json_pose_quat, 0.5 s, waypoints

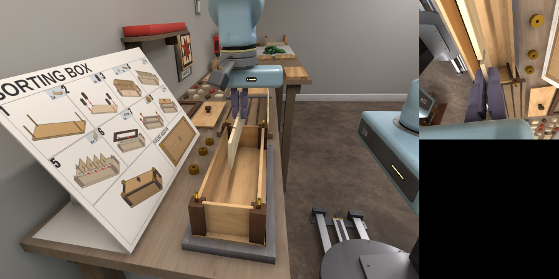R 494 141 132, 0 0 -100, 100 0 0, 4. Base. Camera 443 574 297, 23 -86 -46, -97 -22 -7
{"arm": {"position": [0.494, 0.141, 0.132], "rotation": [0.002, 0.708, 0.706, 0.001], "gripper": 0.004}, "base": [0.000, 0.000, 0.000]}

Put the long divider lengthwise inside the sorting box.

{"arm": {"position": [0.494, 0.187, 0.128], "rotation": [-0.001, 0.708, 0.706, -0.001], "gripper": 0.000}}
